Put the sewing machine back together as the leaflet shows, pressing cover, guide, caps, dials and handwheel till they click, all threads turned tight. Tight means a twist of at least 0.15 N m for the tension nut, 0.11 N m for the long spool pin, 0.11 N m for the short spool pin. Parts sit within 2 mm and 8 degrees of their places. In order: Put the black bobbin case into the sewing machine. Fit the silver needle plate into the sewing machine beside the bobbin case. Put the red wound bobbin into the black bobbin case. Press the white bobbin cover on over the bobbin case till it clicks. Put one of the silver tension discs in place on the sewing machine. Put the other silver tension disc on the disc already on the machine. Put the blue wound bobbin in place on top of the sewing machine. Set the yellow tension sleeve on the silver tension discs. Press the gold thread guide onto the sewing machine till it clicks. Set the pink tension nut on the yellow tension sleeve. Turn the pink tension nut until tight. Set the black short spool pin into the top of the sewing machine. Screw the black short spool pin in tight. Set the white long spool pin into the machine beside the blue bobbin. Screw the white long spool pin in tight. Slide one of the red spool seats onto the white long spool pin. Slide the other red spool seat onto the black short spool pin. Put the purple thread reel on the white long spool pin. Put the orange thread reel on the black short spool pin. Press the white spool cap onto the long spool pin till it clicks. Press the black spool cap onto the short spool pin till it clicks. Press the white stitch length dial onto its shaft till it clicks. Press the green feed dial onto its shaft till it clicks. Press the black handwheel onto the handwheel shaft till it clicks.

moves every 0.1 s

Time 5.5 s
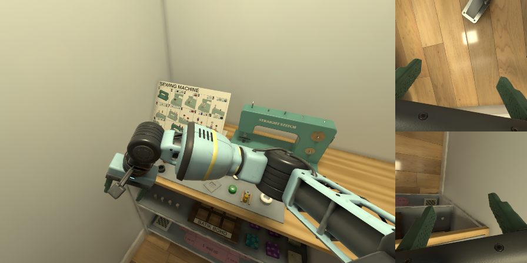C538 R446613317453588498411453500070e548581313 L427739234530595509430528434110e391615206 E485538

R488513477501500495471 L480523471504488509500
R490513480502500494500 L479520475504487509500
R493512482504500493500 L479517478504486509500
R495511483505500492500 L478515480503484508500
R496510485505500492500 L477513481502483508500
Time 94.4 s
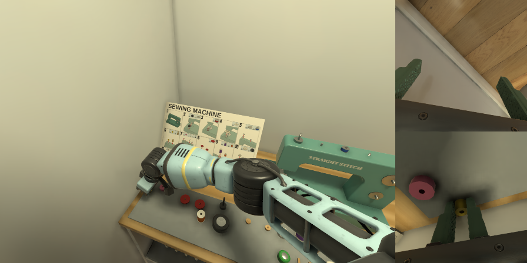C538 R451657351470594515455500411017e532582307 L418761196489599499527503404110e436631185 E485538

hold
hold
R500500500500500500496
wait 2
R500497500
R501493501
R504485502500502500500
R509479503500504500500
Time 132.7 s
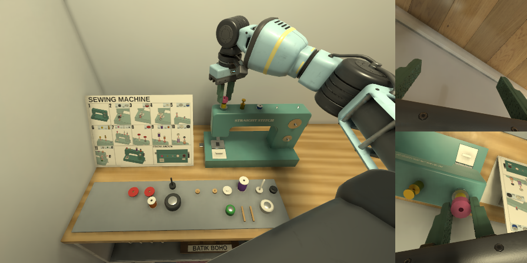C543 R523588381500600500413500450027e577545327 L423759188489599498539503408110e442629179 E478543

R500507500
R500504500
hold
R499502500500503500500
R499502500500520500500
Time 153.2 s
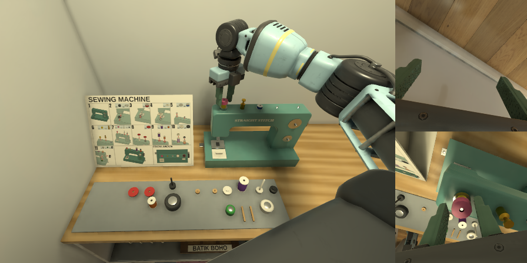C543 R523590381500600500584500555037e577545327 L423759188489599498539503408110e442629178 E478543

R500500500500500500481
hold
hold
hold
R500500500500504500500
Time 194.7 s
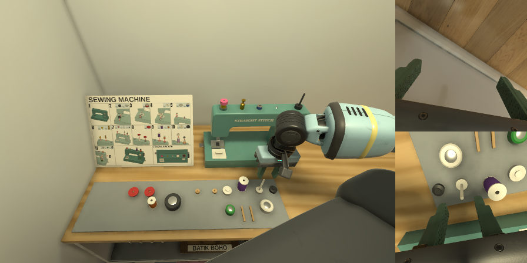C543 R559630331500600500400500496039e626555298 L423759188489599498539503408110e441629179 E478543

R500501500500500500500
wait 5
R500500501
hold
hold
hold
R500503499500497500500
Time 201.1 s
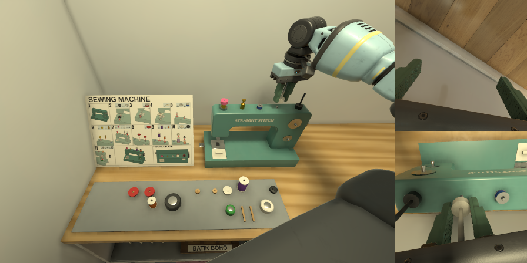C543 R574589382499600500402499479025e609545314 L423759188489599498539503408110e442629178 E478543

R499516500
R500514500
R500511501
R500508500
R500505500
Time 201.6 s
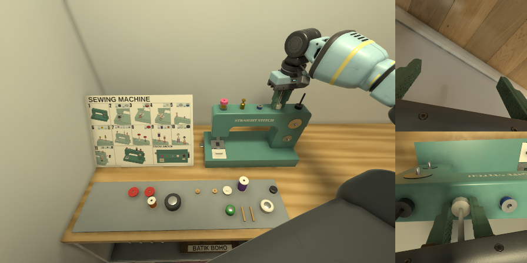C543 R574595382499600500402499478025e609547314 L423759188489599498539503408110e442629178 E478543

R500503500
R500502500
R500503500500504500500
R500503500500520500500
R501503500500538500500
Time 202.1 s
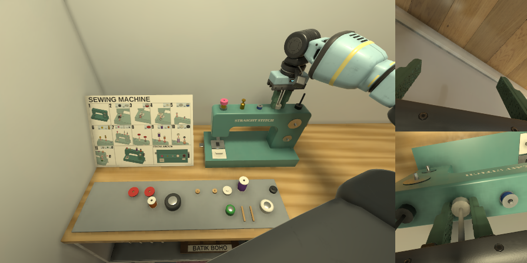C543 R574595383499600501400499498025e609547314 L423759188489599498539503408110e442629179 E478543

R501502500499548501500
R501502500499550501500e501499499
R501502500499550501500
R501502500499550501500
R501502500500550500500
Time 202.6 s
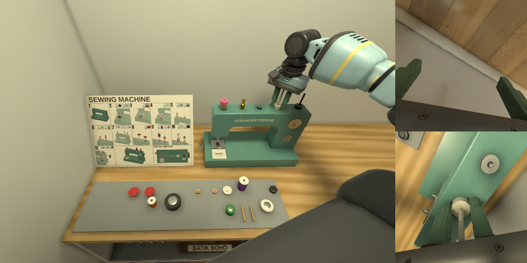C543 R574595383499600500437499577025e609547314 L423759188489599498539503408110e441629179 E478543

R501502499500550500500
R501502499499550501500e501498500
R500502499499550501500
R500502499499550500500
R500502499499550500500
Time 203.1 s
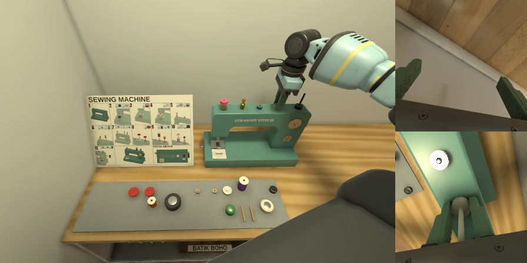C543 R574595382499600501522499598025e609547314 L423759188489599498539503408110e441629179 E478543

R500502499499550501500
R500502499499546501500e500499501
R500502499499530500500
hold
hold
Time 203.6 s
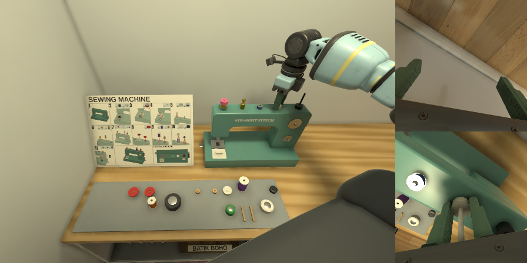C543 R574595382500600501569499573025e610547314 L423759188489599498539503408110e442629178 E478543

hold
R500502500499500500510
hold
hold
hold
R500500500500488500500
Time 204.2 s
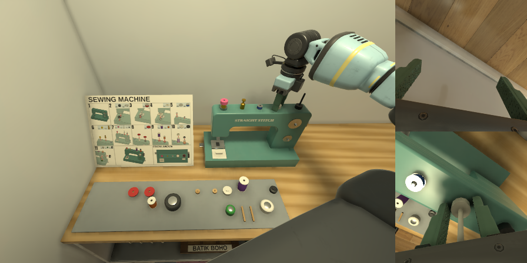C543 R574596382500600500569500573035e610547314 L423759188489599498539503408110e442629178 E478543

R500500500500466500500
R501500500500450500500
R501500500501445500500
R500500500501444500500e501497499
R500500501501445500500
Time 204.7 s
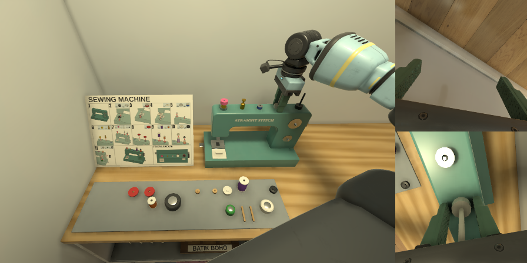C543 R574596382499600500492500600035e610548314 L423759188489599498539503408110e441629179 E478543

R500500501500445500500
R500501500500444499500
R499500500501444499500
R499500500501444500500e501497499
R500500500500444500500
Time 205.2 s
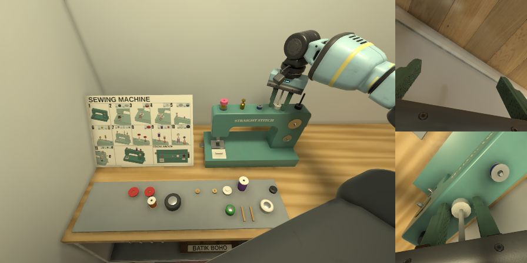C543 R574596382499600500411499545035e609548314 L423759188489599498539503408110e441629179 E478543

R500499500500444500500
R499501500501444499500
R500501500501444499500
R500500500501445500500e500497501
R500500500500445500500
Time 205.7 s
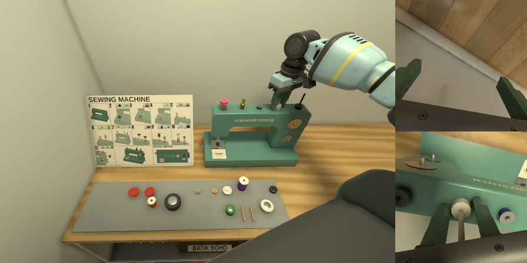C543 R574596382499600500415500447035e609547314 L423759188489599498539503408110e441629179 E478543

R500499500500444500500
R499500500501444499500
R500500500501444499500
R500500499501444500500e501498500
R500500499500445500500
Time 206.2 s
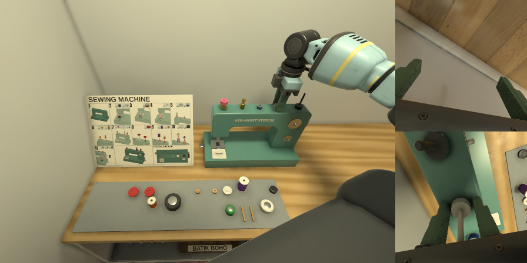C543 R574596382499600500502500400035e609547314 L423759188489599498539503408110e442629178 E478543

R500500500501445500500
R500501500501444500500
R501500500501444499500e501498499
R501500499501444499500
R500500500500444500500
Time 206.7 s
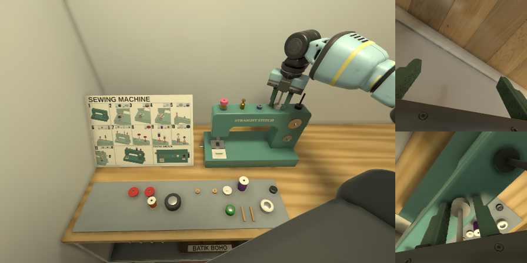C543 R574595382499600501587501450035e610547314 L423759188489599498539503408110e441629179 E478543

R500501500500444500500
R500500500501444500500e500498501
R501500500501457500500
R500500500500479500500
R500500500
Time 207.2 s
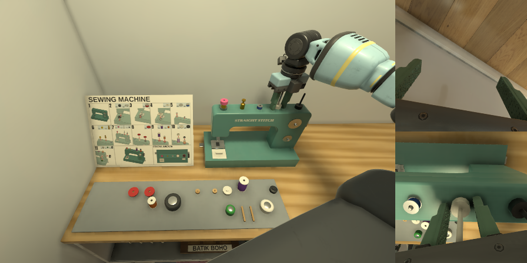C543 R574596382499600500596501528035e610547314 L423759188489599498539503408110e442629179 E478543

hold
R500500500500500500482
hold
hold
hold
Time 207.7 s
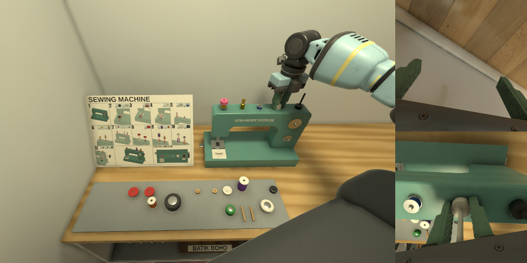C543 R574596382499600500596501529025e610547314 L423759188489599498539503408110e442629178 E478543

R500500500500513500500
R500500500500534500500
R500500500500550500490
R500500500499555500500e499498501
R500500500499556500500
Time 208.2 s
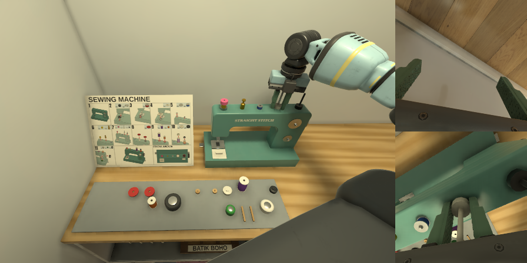C543 R574596382499600500594501466024e610547314 L423759188489599498539503408110e442629178 E478543

R500500500499556500500
R500500500499556500500
R500500500499556501500e500499500
R500500500499556501500
R501500500499556500500
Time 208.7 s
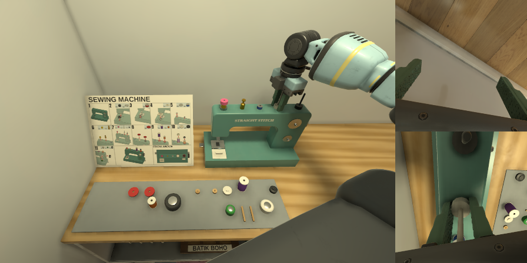C543 R573596382499600501520501402024e610547314 L423759188489599498539503408110e442629179 E478543

R501500500499556500500
R501500500499556500500e499498501
R501500500499556501500
R501500500499556501500
R501500500498556501500
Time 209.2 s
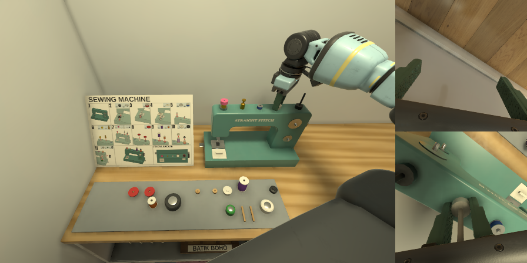C543 R574596382500600501426501433024e610547314 L423759188489599498539503408110e442629178 E478543

R501499499498556501500
R501499499499555501500e500498500
R501499499499555501500
R501499499499556502500
R501499499500556502500
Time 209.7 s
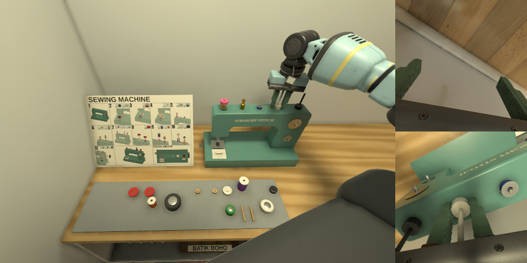C543 R574596383500600500404500528024e609548314 L423759188489599498539502408110e441629179 E478543

R500499499500556501500e502498498
R500499499500556501500
R500499499500556501500
R500499499500556501500
R500499499500556501500e501499500
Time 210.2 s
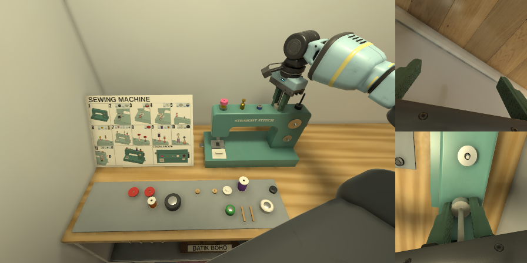C543 R574596382500600500475500597024e609548314 L423759188489599498539502408110e441629179 E478543

R500499499500556501500
R500499499500556501500
R500499499500556501500
R500499500500544501500
R500499500500522501500e501497499
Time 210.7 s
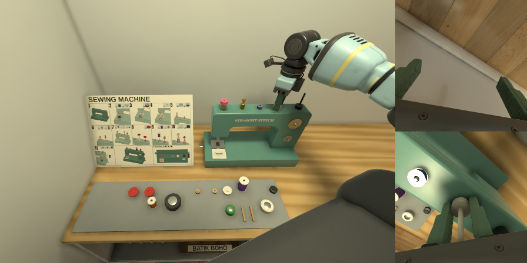C543 R574596382500600500565500576024e609548314 L423759188489599498539503408110e442629178 E478543

hold
hold
hold
R500499500500500501510
hold
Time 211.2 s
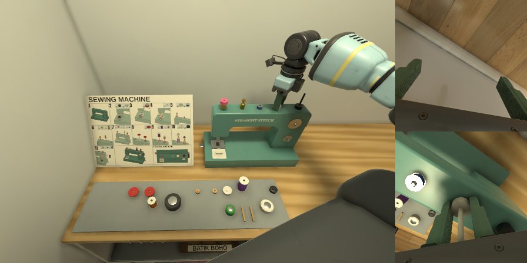C543 R574596382500600500569500573033e610547314 L423759188489599498539503408110e442629179 E478543

hold
hold
R500501500500488500500
R500500500500466500500
R500500500501450500500
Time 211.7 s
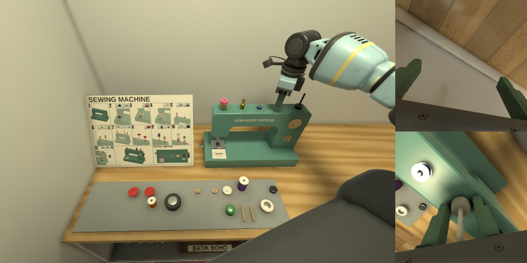C543 R574596382499600500542500591034e610548314 L423759188489599498539503408110e441629179 E478543

R500500500501445500500
R500500500501444499500e500498500
R500500501501444499500
R499500501500444500500
R500501500500445500500
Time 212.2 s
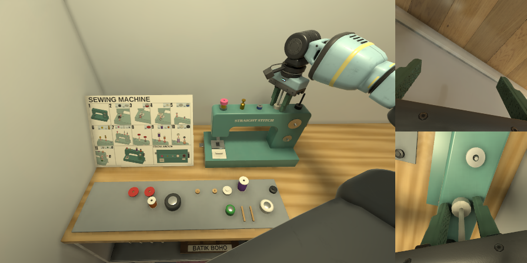C543 R574596382499600500444499583034e609548314 L423759188489599498539502408110e441629179 E478543

R500500500501445500500e500498501
R500500500501444499500
R500500500501444499500
R499500500500444500500
R500500501500444500500e499498500
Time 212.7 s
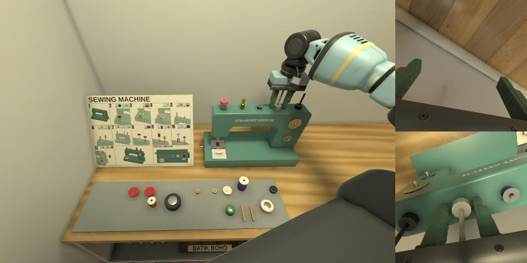C543 R574596382499600500400499495034e609548314 L423759188489599498539503408110e441629179 E478543

R499500500501444500500
R499499500501444500500
R500501500500444499500
R500500500501445499500e500498501
R500500499501445500500
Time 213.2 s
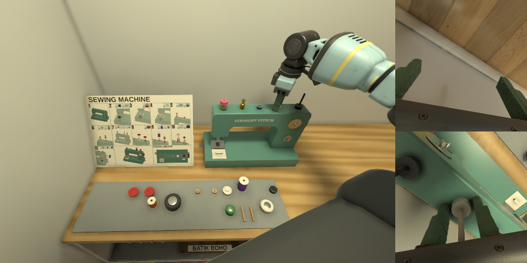C543 R574596382499600500452500412034e609547314 L423759188489599498539502408110e441629179 E478543

R500499499501444500500
R500500500501444500500
R500501500500444499500e500498499
R500500500500444499500
R500500500501444500500
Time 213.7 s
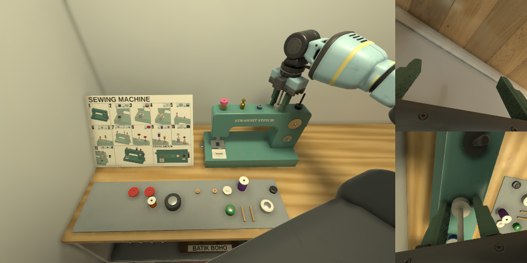C543 R574596382499600500551500414034e609547314 L423759188489599498539503408110e442629179 E478543

R500501499501445500500
R501500499501445500500e501498500
R501500500501444500500
R501500501501444500500
R500500500501444499500
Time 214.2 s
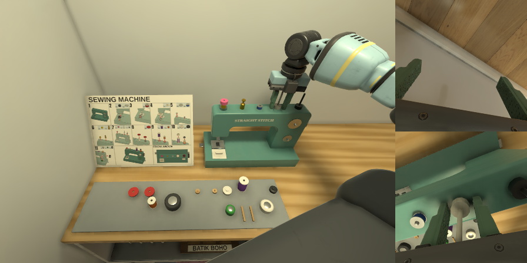C543 R574596382499600500600501499034e610547314 L423759188489599498539503408110e441629179 E478543

R500500500500457499500
R500500500500479500500
R500500500500494500500
hold
R500500500500500500482
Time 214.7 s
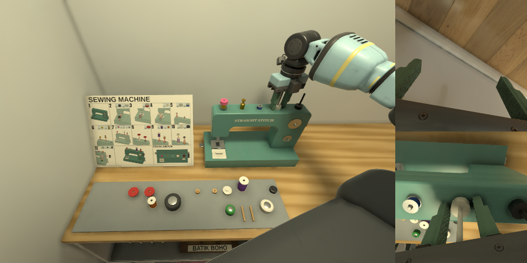C543 R574596382499600500596500529034e610548314 L423759188489599498539503408110e441629179 E478543

hold
hold
hold
R500499500500513500500e500496500
R500499500500535500500
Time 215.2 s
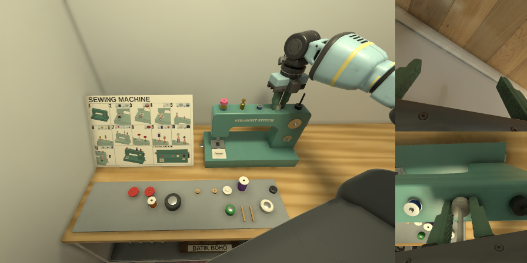C543 R574596382499600500599501515024e610547314 L423759188489599498539502408110e441629179 E478543

R500499500500550500500
R500499500499555500500
R500499501499556501500
R500499501500556501500e501498499
R500499501500555500500
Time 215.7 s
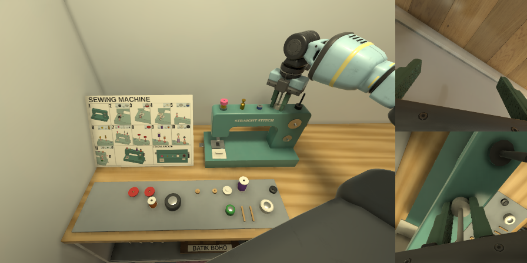C543 R573596382500600500566501424024e610547314 L423759188489599498539503408110e441629179 E478543

R501499501500556500500
R501499500500556501500
R501499500499556501500e500498500
R501499500499556501500
R501499500499556500500
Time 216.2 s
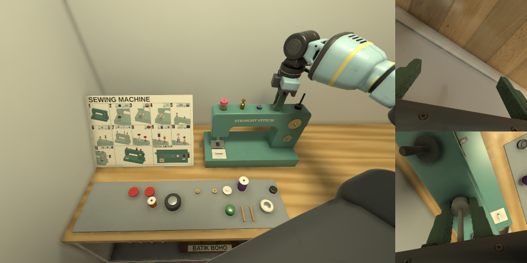C543 R573596382499600500469500405024e609547314 L423759188489599498539502408110e441629179 E478543

R501499500499556500500
R501499500499556501500e500498500
R501499500499556501500
R501499499499556501500
R501499499499556501500
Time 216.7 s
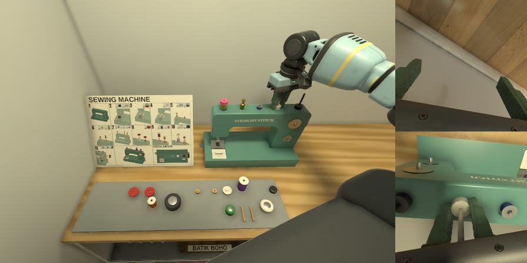C543 R574596383500600501403500477024e609548314 L423759188489599498539502408110e441629179 E478543

R501499499499556501500
R501499499499556501500e501498499
R501499499499556501500
R500499499499556502500
R500499499500556502500
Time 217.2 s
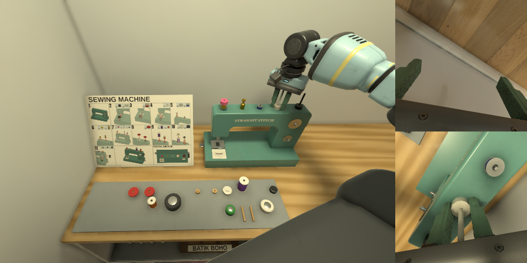C543 R574596382500600500430500572024e609548314 L423759188489599498539503408110e441629179 E478543

R500499499500556501500e502498499
R500499499500556501500
R500499499500556501500
R500499499500557501500
R500499499500557501500
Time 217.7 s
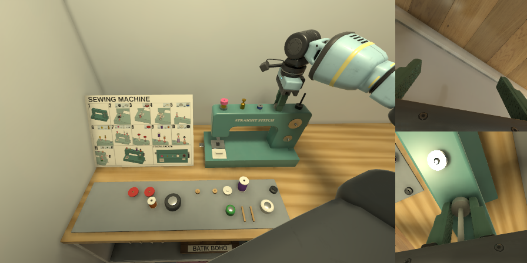C543 R574596382500600500526500597024e610548314 L423759188489599498539503408110e442629178 E478543

R499499499500556501500e501498499
R499499500500543501500
R500499500500522501500
R500499500
hold
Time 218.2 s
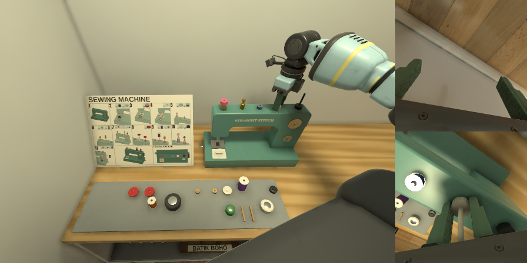C543 R574596382500600500569500573024e610548314 L423759188489599498539503408110e441629179 E478543

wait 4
R500498500
hold
hold
R500498500500500501510
hold
hold
hold
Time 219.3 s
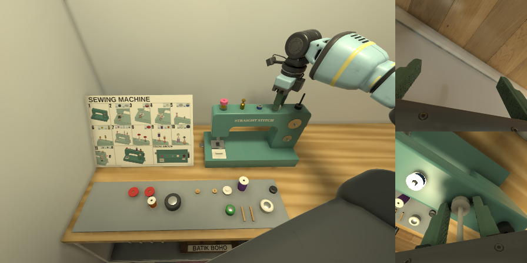C543 R574595382499600500569500572034e610547314 L423759188489599498539503408110e441629179 E478543

R500501500500488500500
R500501500500466499500
R500500500501450499500
R500500500501445500500e500498501
R500500500500444500500
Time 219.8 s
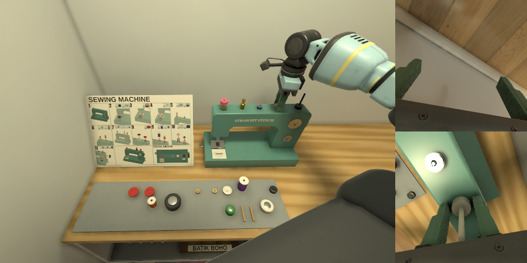C543 R574595382499600500513500599034e610548314 L423759188489599498539503408110e441629179 E478543

R500500501500444500500
R499500501501444500500
R500500500501444500500e501498499
R500500500501444499500
R500500500501445499500
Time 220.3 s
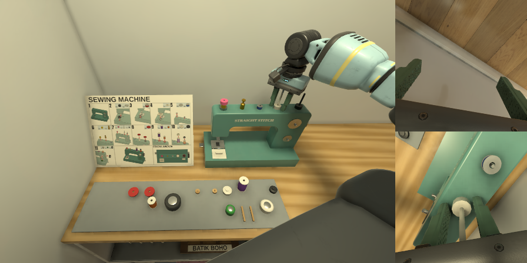C543 R574595382499600501422499562034e609547314 L423759188489599498539503408110e441629179 E478543

R499501500500444499500
R500500500500444500500
R500499500500444500500e500497500
R500500500501445500500
R499499500501445500500
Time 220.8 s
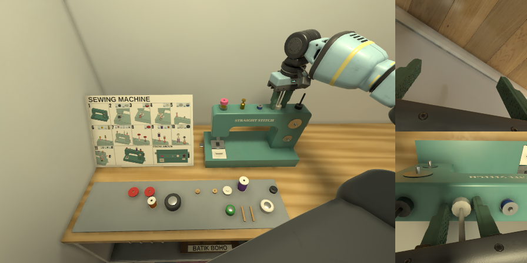C543 R574595382499600500406499465034e609547314 L423759188489599498539502408110e442629178 E478543

R500500500501444499500
R500500500501444499500e500498500
R500500500500444500500
R500500499500444500500
R499501499500444499500
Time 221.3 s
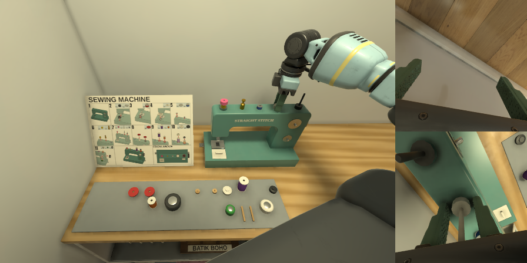C543 R574596382499600500482500402034e609547314 L423759188489599498539502408110e441629179 E478543

R500500500501445500500e501498499
R500499500501445500500
R501500500501444500500
R500501499501444500500
R500500500501444500500
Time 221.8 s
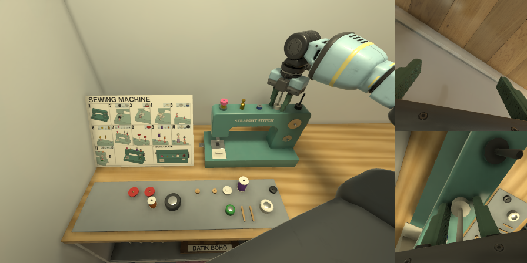C543 R574596382499600500575501433034e610548314 L423759188489599498539502408110e441629179 E478543

R500499500501444499500e500497500
R500500500501444499500
R500500500500444500500
R501501500500457500500
R500500500500479500500
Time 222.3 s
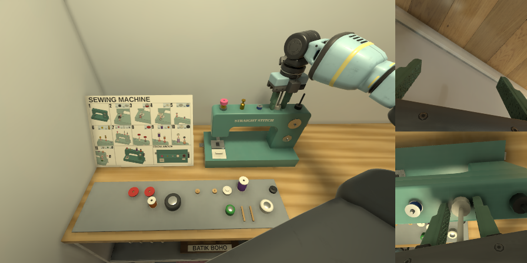C543 R574596382499600500597501523034e609548314 L423759188489599498539503408110e441629179 E478543

hold
hold
R500500500500500500482
hold
hold
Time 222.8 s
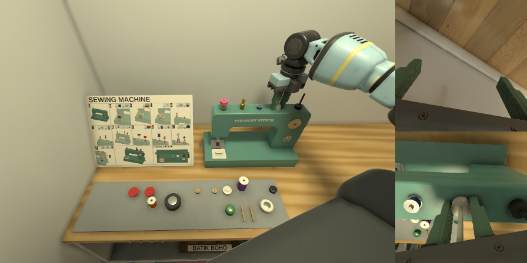C543 R574596382499600500596501528025e609548314 L423759188489599498539503408110e441629179 E478543

R500500500
R500500500500512500500
R500500500500533500500e501497500
R500500500500548500500
R500500500500553500500
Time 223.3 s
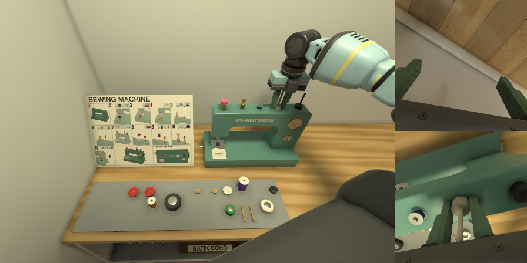C543 R574595382499600500599501488025e610546314 L423759188489599498539502408110e442629178 E478543

R500500500499554501500
R500500500499554501500
R500500500499554500500e499498500
R500500500500554500500
R500500500499554501500
